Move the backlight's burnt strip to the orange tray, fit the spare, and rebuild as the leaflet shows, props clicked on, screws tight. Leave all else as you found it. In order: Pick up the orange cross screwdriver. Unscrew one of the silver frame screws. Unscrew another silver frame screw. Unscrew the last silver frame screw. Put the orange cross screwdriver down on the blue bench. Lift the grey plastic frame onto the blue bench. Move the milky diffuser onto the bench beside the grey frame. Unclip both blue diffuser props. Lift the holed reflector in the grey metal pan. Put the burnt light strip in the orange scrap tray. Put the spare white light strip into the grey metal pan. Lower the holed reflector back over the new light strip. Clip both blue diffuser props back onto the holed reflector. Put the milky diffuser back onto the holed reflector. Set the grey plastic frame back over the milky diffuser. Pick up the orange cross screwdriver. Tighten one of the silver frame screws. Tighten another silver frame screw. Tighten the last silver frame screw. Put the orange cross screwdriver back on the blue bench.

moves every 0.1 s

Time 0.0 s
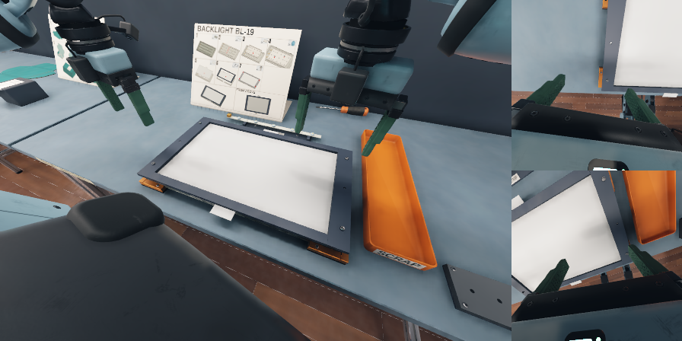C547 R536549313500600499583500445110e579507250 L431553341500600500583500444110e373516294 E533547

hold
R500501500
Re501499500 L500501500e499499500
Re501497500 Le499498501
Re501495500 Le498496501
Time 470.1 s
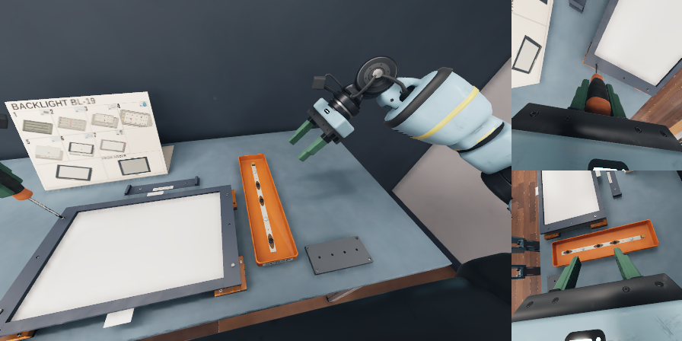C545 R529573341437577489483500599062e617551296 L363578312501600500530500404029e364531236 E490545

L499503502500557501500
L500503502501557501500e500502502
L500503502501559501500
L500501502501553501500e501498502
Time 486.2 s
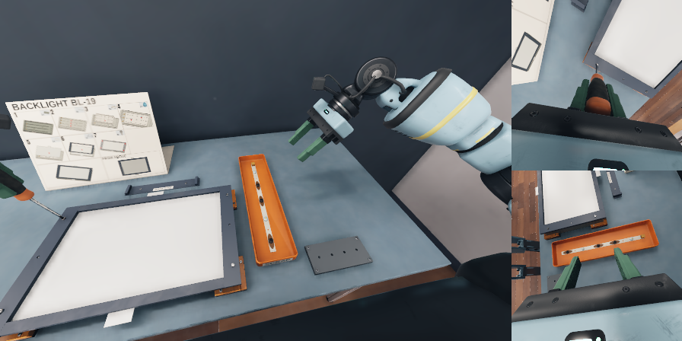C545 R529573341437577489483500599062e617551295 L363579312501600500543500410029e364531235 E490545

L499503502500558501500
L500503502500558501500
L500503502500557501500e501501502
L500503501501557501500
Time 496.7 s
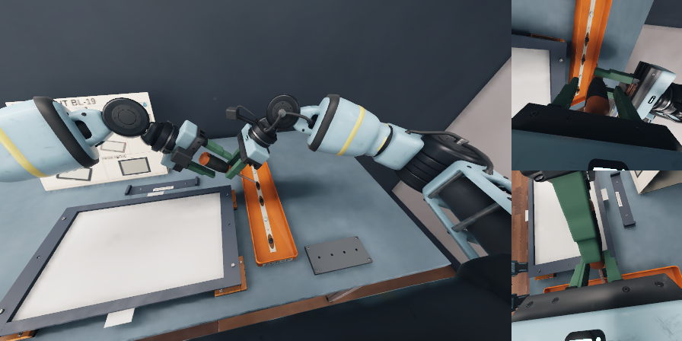C545 R483586333437577489482500598027e587556310 L479580333572569512568427513064e386540270 E490545

L474474495
L470471494
L470472494e485488482
R507501501500499500500 L475476496
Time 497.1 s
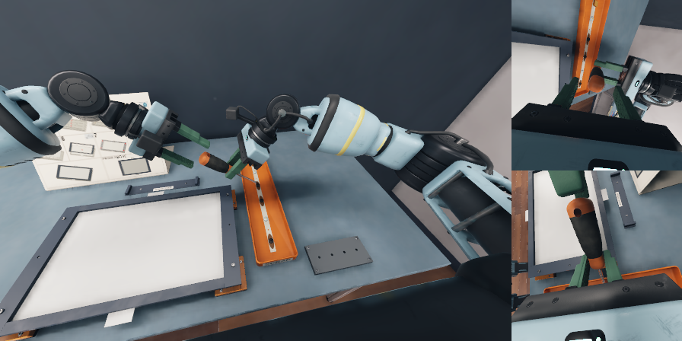C545 R483586333437577489482500598027e588556310 L468569331572569513567427513064e380536263 E490545

R519504501501497499500 L482482497
R530506498502490498500 L490490498
R535506493504481496500 L496496499
R535506489506474494500
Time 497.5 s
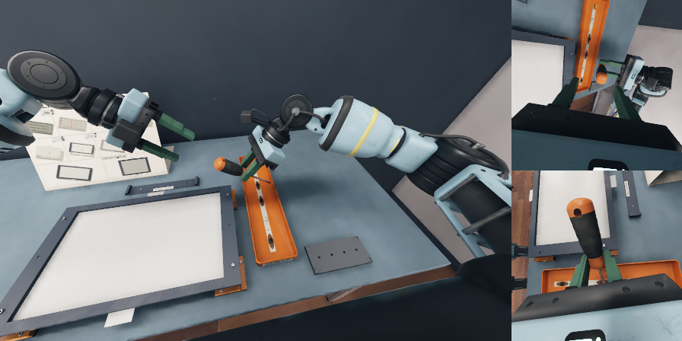C545 R492588333440578484472498596027e594556308 L461563330572569512567427513064e378534260 E490545

R534506487507470493500
R535505488507469492500
R535505488507470492500
R535506488507470493500
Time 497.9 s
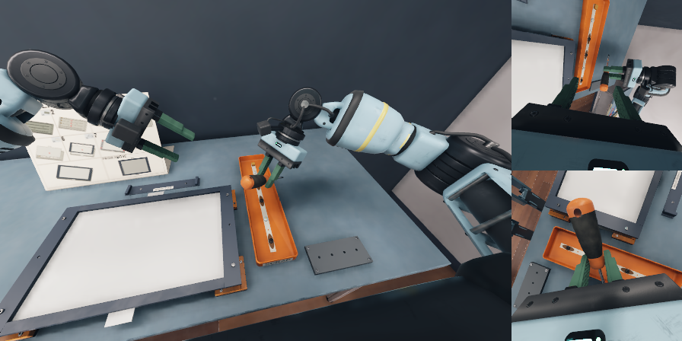C545 R508590327459586470433494574027e597555307 L461563330572569512567427513064e378534260 E490545

R536506488506469493500
R536506489506469492500
R535505489507469492500
R535505490508470495500
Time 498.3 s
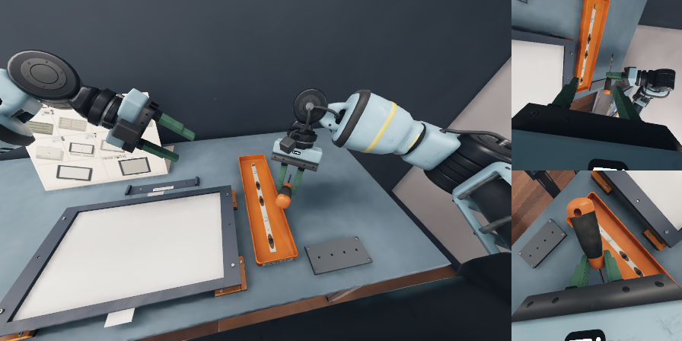C545 R525593321487593465405498530027e600553306 L461563330572569512567427513064e378534260 E490545

R534505491509470499500 L500499500
R534505491509470501500
R533505491508470503500e526497485
R532505492508470503500e528497483
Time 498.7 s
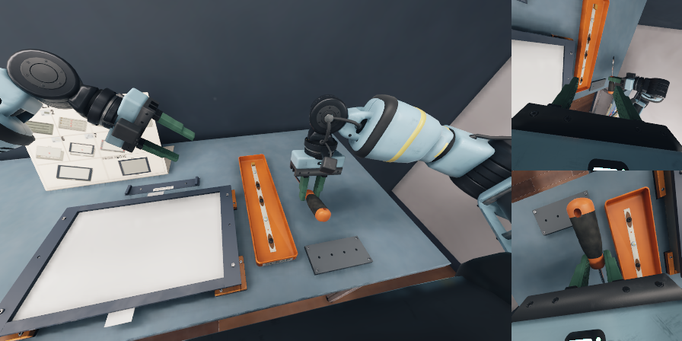C545 R538595318499596473401496491027e610552300 L461562330572569512567427513064e378534260 E490545

R532505492509470503500e528498481
R531505492509470503500
R531504492509470504500
R530504492508470503500
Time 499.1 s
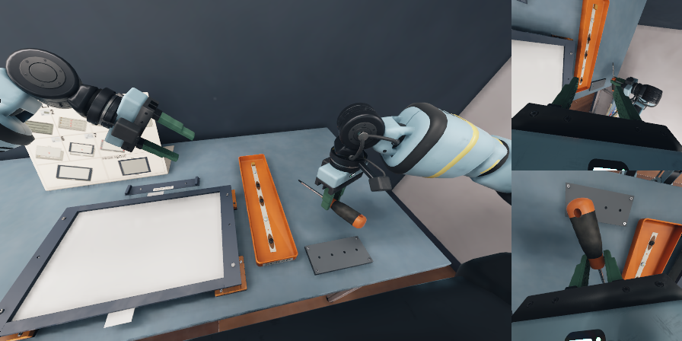C545 R553597314502599489418495442027e623551291 L461562330572569512567427513064e378534260 E490545

R529504492508472503500
R524504494507477503500
R517502496505483502500
R509501497502490501500
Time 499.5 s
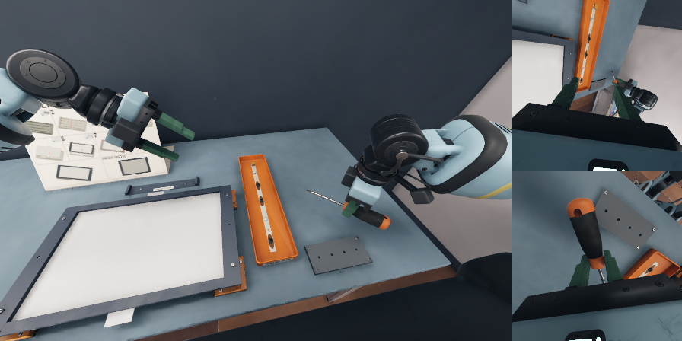C545 R564599311500600499444499417027e633551279 L461562330572569512567427513064e378534260 E490545

R504500499501496500500
R501500500
hold
hold
